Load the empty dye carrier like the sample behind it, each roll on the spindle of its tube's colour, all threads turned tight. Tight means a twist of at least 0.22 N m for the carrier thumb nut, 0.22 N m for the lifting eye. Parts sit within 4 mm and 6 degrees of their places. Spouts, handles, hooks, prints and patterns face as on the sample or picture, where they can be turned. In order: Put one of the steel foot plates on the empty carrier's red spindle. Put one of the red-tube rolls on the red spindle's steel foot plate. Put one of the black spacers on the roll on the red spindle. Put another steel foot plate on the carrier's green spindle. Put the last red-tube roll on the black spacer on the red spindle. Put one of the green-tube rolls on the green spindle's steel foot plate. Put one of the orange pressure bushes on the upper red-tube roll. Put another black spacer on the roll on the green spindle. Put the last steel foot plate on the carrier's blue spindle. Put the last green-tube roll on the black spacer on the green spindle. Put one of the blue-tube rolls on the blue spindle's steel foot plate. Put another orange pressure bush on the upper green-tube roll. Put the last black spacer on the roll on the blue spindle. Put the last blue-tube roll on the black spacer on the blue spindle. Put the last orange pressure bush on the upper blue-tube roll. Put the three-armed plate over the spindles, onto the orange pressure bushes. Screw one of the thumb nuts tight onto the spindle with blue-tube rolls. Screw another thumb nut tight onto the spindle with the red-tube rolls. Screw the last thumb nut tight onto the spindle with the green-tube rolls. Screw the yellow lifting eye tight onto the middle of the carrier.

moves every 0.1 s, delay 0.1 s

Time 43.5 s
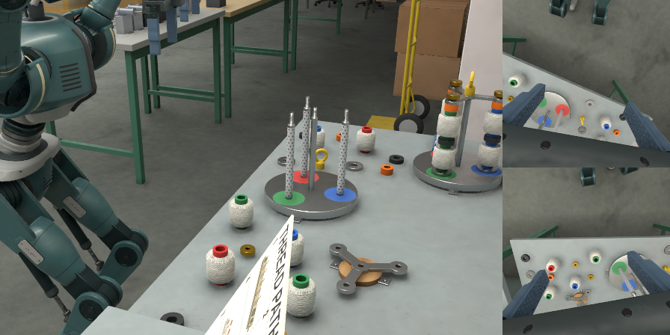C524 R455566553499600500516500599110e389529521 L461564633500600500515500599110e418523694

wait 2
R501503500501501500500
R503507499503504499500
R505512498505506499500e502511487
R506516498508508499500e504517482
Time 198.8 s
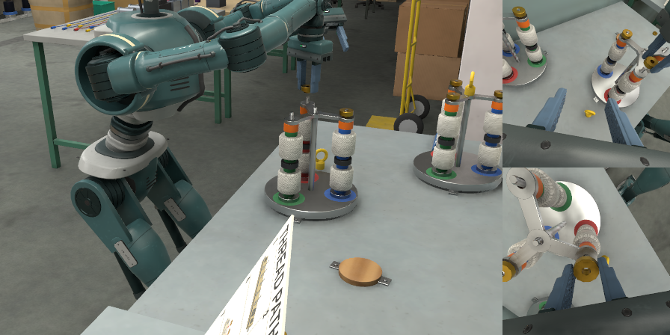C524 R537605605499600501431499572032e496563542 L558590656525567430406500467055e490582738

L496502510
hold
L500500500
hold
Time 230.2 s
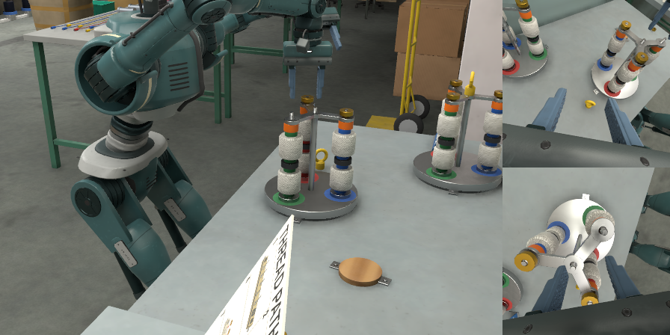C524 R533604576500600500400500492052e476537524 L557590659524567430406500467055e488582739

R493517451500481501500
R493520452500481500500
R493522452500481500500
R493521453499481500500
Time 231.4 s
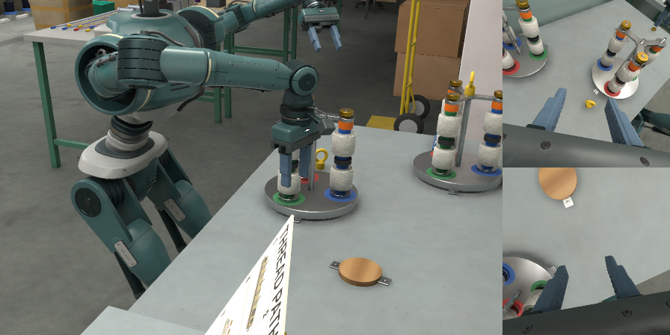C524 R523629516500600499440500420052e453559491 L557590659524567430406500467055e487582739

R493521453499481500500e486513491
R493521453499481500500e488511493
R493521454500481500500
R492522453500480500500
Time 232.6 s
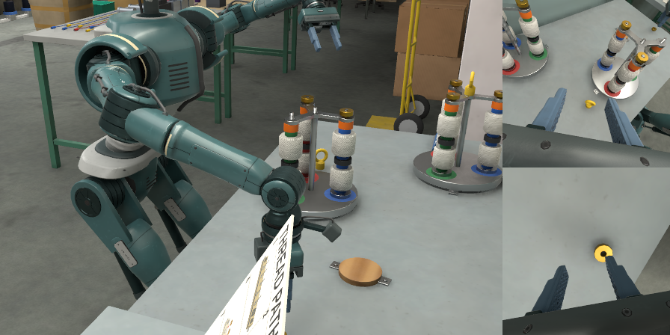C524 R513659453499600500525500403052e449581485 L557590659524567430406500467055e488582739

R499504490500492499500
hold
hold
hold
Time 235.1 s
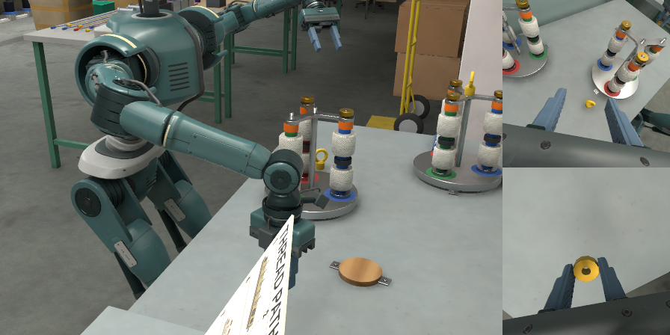C524 R514650470499600499583500445033e443574484 L557590659524567430406500467055e488582739

R505475548501463500500
R504475547501463501500e503487503
R505475548501462501500e507487504
R505475547501462501500e509488505
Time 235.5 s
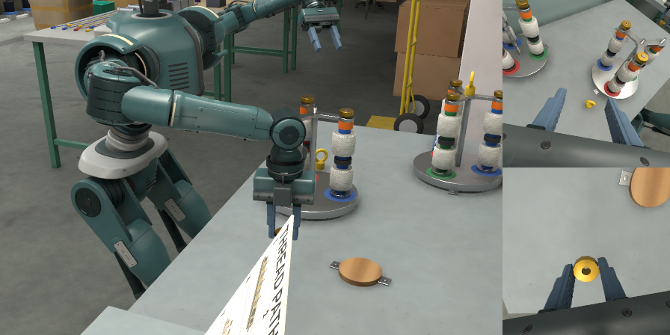C524 R516640488499600499600501492033e443570484 L557590659524567430406500467055e488582739

R504475547500463500500e511488506
R504475547500463500500e513488507
R505475547501463500500e516486509
R505475547501463501500e518487510
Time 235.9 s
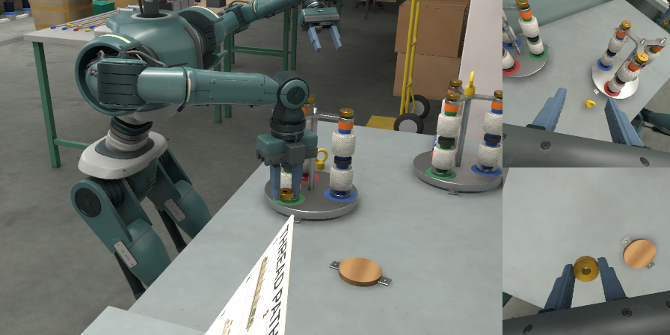C524 R519628511499600499585501553033e449563488 L557590659524567430406500467055e488582739

R504475547500462501500e520488512
R504475547500462500500e521488514
R505475547501463500500e522487516
R505475547501463500500
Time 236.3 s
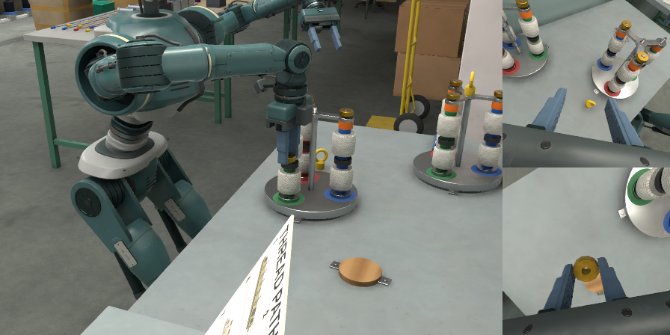C524 R521617532499600499542501591033e458558494 L557590659524567430406500467055e488582739

R505476547500463500500
R505478549500462500500
R505481550500462501500
R504488550500463501500e527492528
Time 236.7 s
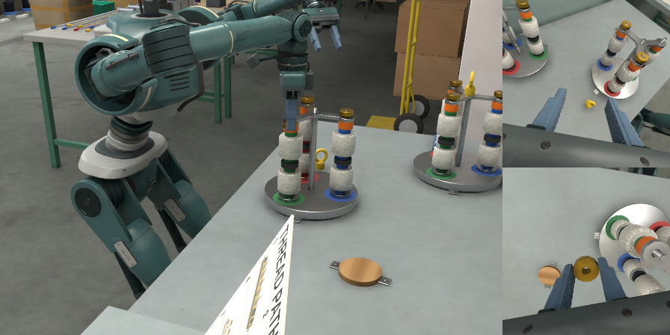C524 R523607553499600499485501599033e470554504 L557590659524567430406500467055e488582739

R504494547501464500500e525495527
R504499536501469500500e519500521
R503502523501475500500
R501502511500486500500
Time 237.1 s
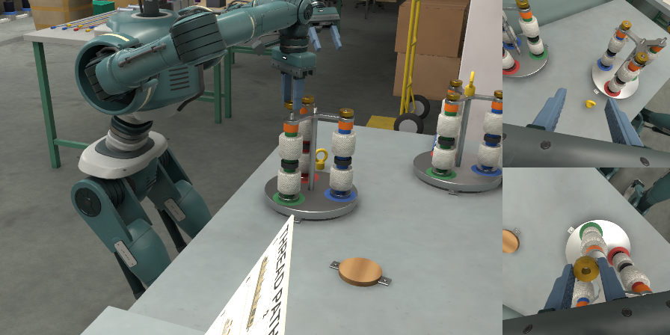C524 R525605571499600499439500579033e479553513 L557591660524567430406500467055e488582739

hold
hold
hold
hold
R501504500501500500500
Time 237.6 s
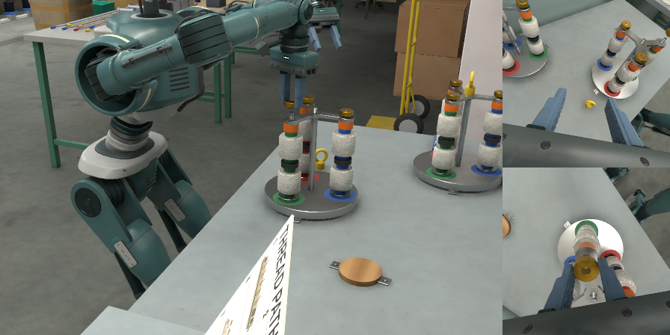C524 R525605573499600499433500574033e479553514 L557590659524567430406500467055e488582739

R501509500501500499500
R501511499
R500510500
R500510500
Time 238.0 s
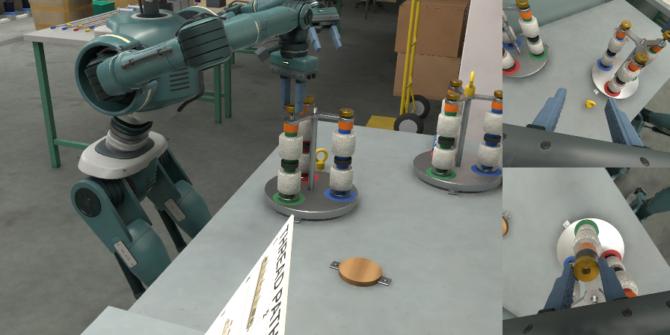C524 R525608573500600500433500574033e480555513 L557590659524567430406500467055e488582739

R500508499
R500504499
R501503499500502500500
R501503499500514500500
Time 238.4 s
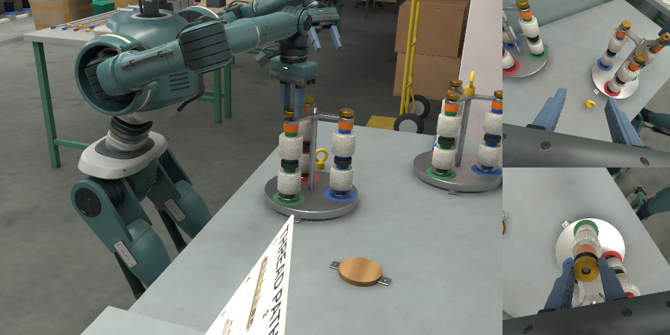C524 R525611573500600500433500575033e480556513 L556590660524567430406500467055e488582739

R501503499500528500500
R501503499500540500500e497491502
R500503499500549500500
R500503499500553501500
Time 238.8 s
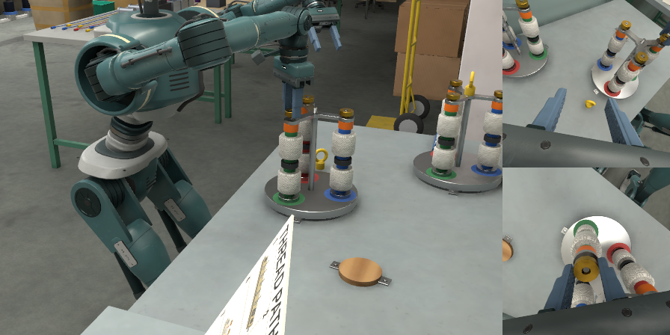C524 R525611573500600500474500596033e479553513 L556590659524567430406500467055e488582739

R500503499500553501500e496489503
R500503499500554500500
R500503499500554500500
R500503499500553500500e496488504
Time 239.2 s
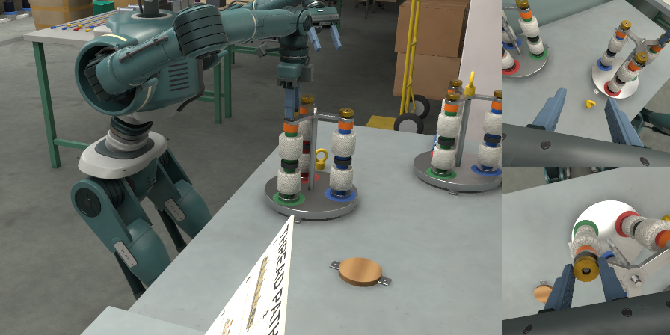C524 R525611573500600500551500586033e477548515 L556590660524567430406500467055e488582739

R500503499500553500500
R500503499500553501500e495486506
R500503499501553501500
R500502499500554500500
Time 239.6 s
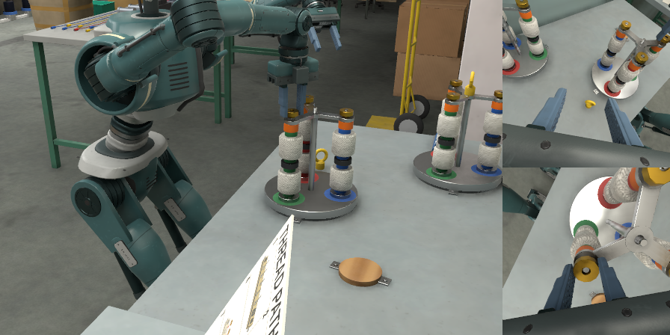C524 R525611573499600500597500525033e475542517 L556590659524567430406500467055e488582739

R500502499500554500500e495486509
R500502500500553500500
R500502500500553500500
R500502500500554501500e495484513
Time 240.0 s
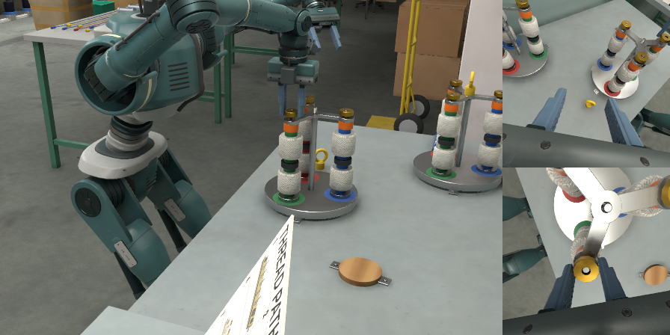C524 R525611573500600501585500448033e473537521 L556590659524567430406500467055e488582739

R500502500500553501500
R500502500500554501500
R500502500500553501500
R501502500500553500500e494484519
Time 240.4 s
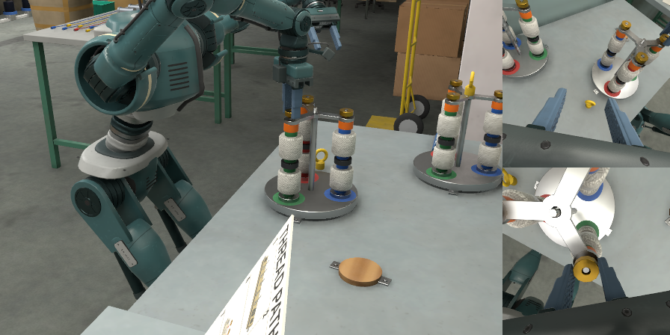C524 R525611573500600501522501403033e470530527 L557590659524567430406500467055e488582739

R501502500500554500500
R501502500500553501500e497491513
R501501500500553501500e500498505
R501501500500553500500e500499503
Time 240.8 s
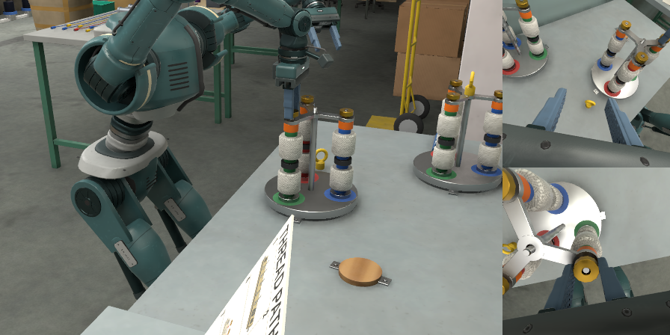C524 R525611573499600500446500416032e469526532 L556590659524567430406500467055e488582739

R501501500500553500500e499499503
R500501500500554500500e500500501
R501501500500553500500e501502498
R501501500500552500500
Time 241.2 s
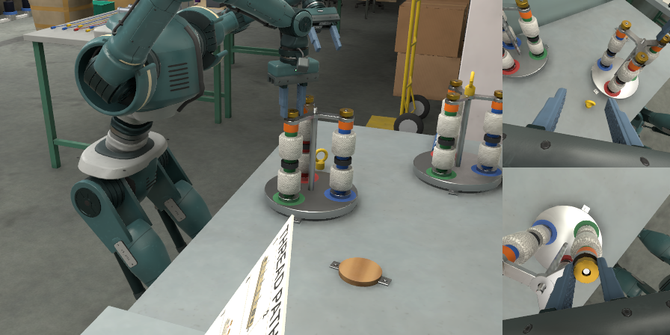C524 R525611573500600500402500480031e469526532 L557590659524567430406500467055e488582739

R501501500500552500500
R501501500500545500500
R501501500500535500500
R502501500500520500500
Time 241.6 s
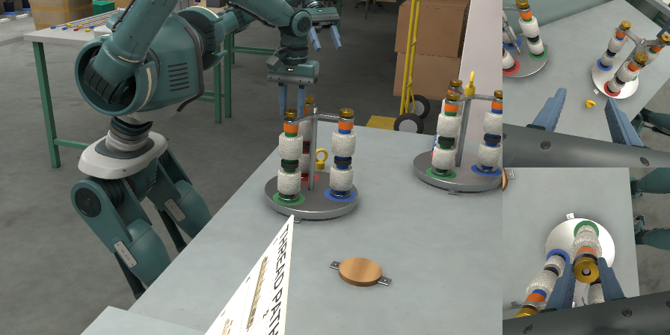C524 R525611573500600500410500543031e467523538 L556590659524567430406500467055e488582739

R502501500500507500500
hold
hold
R502501500500486500512
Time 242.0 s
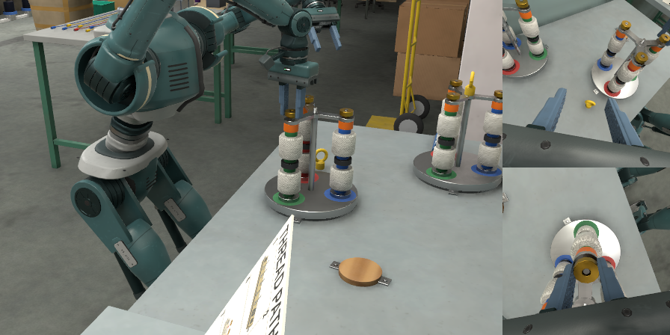C524 R525611573499600500419500559031e466521540 L556590659524567430406500467055e488582739

R502501500500470500500
R500501500501458500500
R499500500500452500500
R500499500500449500500
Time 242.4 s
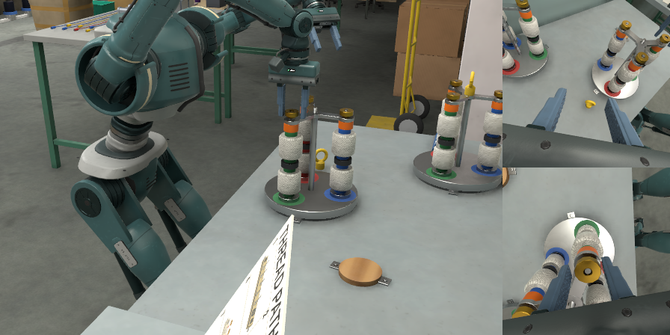C524 R525612573499600500401499515043e469526533 L557590659524567430406500467055e488582739

R500499501500448500500
R500500500500448499500
R500500500500448499500
R500500500500448500500
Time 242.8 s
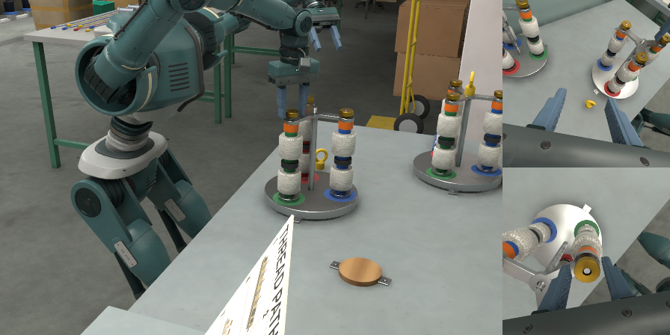C524 R525611573500600500420500440043e471532525 L557590659524567430406500467055e488582739

R500500500500448500500
R500500500500448500500
R500500500500448500500e505512491
R500500500500448500500
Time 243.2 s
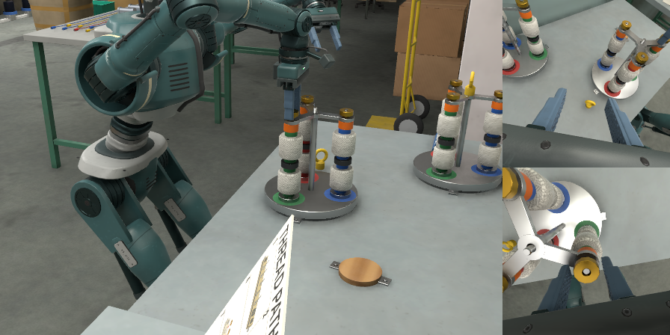C524 R525611573499600500486500401043e474539520 L557590659524567430406500467055e488582739

R500500500500448499500
R500500500500448499500
R500500500500448500500
R500500500500448500500e504511495
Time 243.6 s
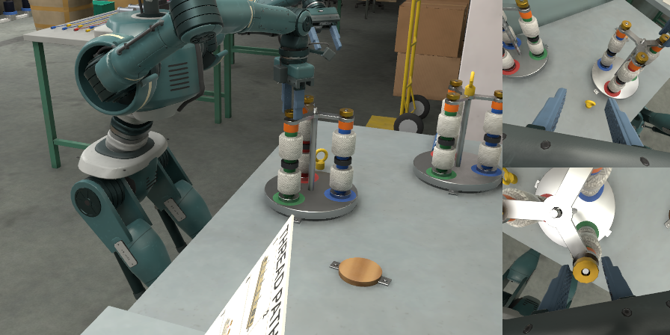C524 R525611573500600501561500421043e476545516 L557590659524567430406500467055e488582739

R500500500500448500500
R499500500499447500500
R500500500500447500500
R500500500500448500500e503510496
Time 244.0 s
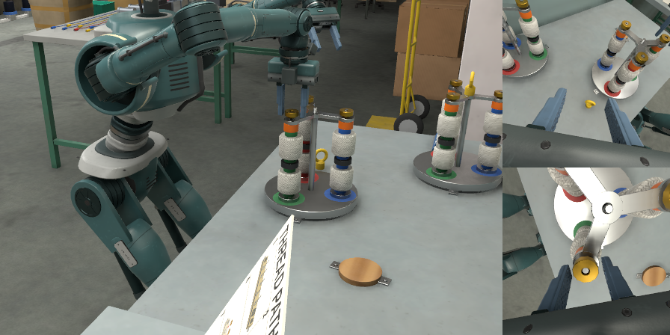C524 R525611573500600500599500487043e478551514 L557590659524567430406500467055e488582739

R500500500500448500500
R500500501500448500500
R500501500500448500500e502509497
R500500499500448500500
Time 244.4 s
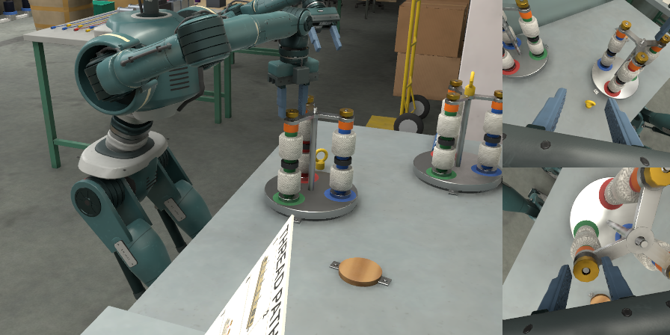C524 R525611573499600500579500561043e479555513 L557590659524567430406500467055e487582739

R500499500500447500500
R500500500500448500500
R500500500500449500500e502508498
R500500500500455499500
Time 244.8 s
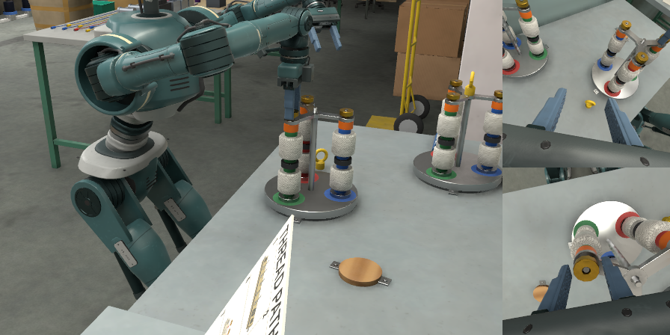C524 R525611573499600501512500599043e481559512 L557590659524567430406500467055e488582739

R500500500500468499460
R500500500500494500460
R500500500500521501460
R500500500500539500500e498491502
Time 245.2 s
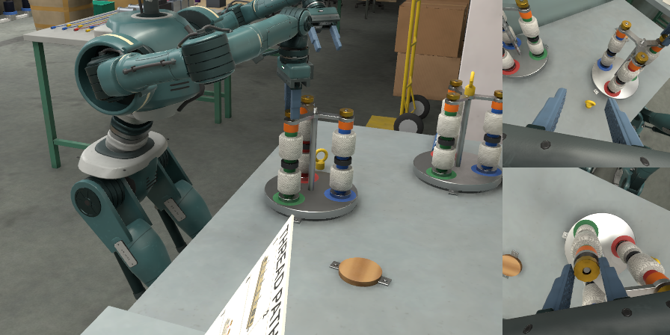C524 R525611573500600501483499599031e481560512 L557590659524567430406500467055e488582739

R500500499500548500500
R500500499500551500500
R501500499500552500500
R501500500500553501500e497489503
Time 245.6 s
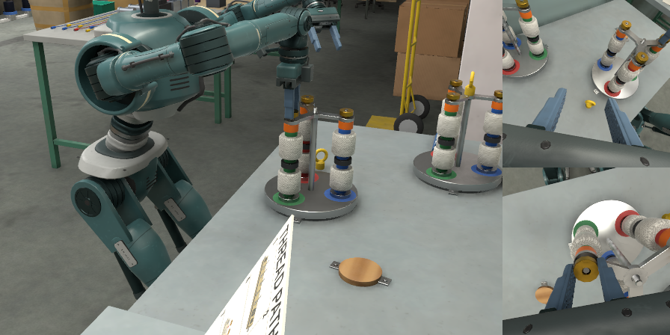C524 R525611573500600500552500585031e480556512 L557590659524567430406500467055e488582739

R500500499500552500500
R500500499500552500500
R500500499500552501500e496488504
R500500499500552500500
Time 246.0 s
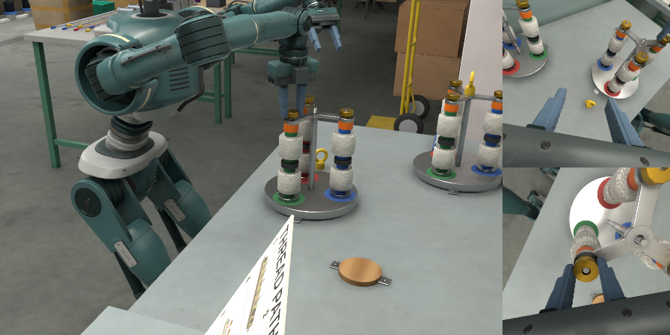C524 R525611573500600500597500523031e478551514 L557590660524567430406500467055e488582739

R500500499500552500500
R500500499500552500500
R500500499500551500500e496486506
R500500500500551500500
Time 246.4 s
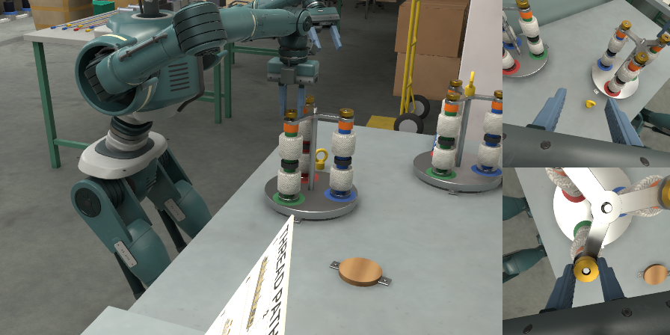C524 R525611573500600500585500448031e477546516 L557590660524567430406500467055e488582739

R500500500500552500500
R500500499501553500500e495486507
R500500499501552500500
R500500499500552501500
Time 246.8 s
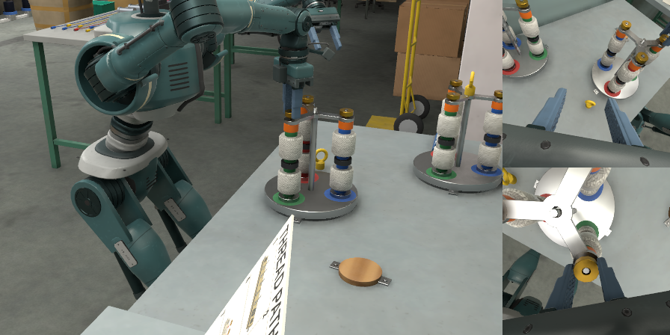C524 R525611573500600500524500403031e474540519 L557590659524567430406500467055e488582739

R500500500500551501500
R500500500500551500500e494485511
R500500500500552500500
R500500499501552500500
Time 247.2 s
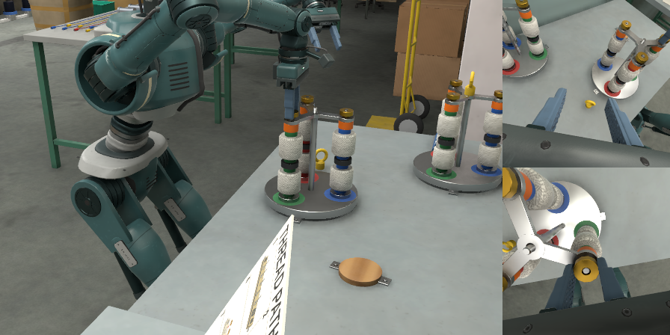C524 R525611573500600500449500414031e472534523 L557590659524567430406500467055e488582739

R500500499501551500500
R500500499500551500500e494484516
R500500500500552500500
R500500500500552500500
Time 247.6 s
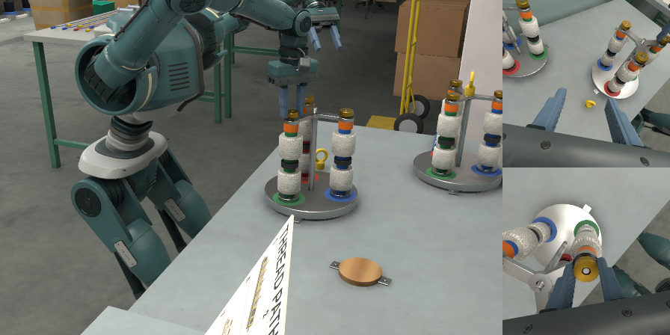C524 R525611573500600500403500475031e470528529 L557590659524567430406500467055e488582739

R500500500500551500500
R500500499500544500500
R500500500500534500500
R501500500500519500500
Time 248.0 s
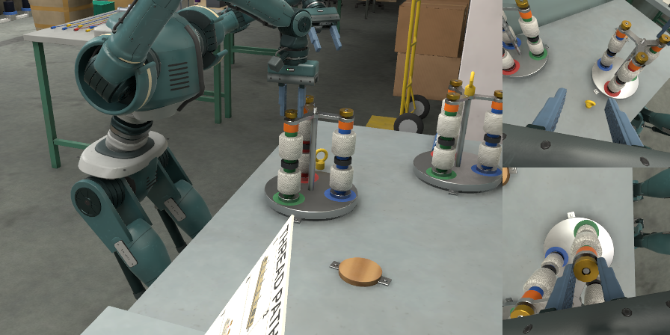C524 R525611573500600500410500543031e467523536 L557590659524567430406500467055e487582739

hold
R500500500500501500500
hold
hold
